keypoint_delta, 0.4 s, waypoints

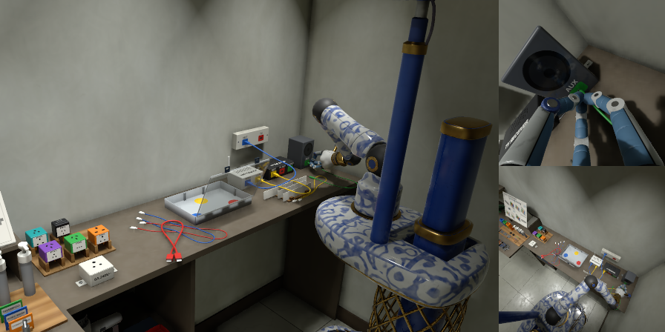R 340 713 1941, -51 40 76, 45 88 -16, 0, tips 0 -4 147, 4 8 146, -9 4 149. Base. Camera 1556, 2 36 93, 100 -5 0

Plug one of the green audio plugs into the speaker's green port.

R486502509496493501500501500t500504498i495492498m510495494 B501500501
